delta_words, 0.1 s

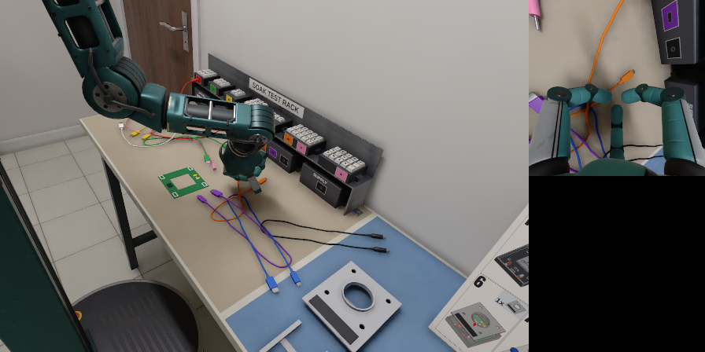R 20 521 670, 31 87 38, 95 -24 -22, 17, tips 0 -17 136, 14 8 137, -14 8 136. Base. Camera 554, 6 60 80, 100 -9 0

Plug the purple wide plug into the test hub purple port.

R right 1 down 3 near 2 tipnear 1t500499500i500500500m500500500 B500500500
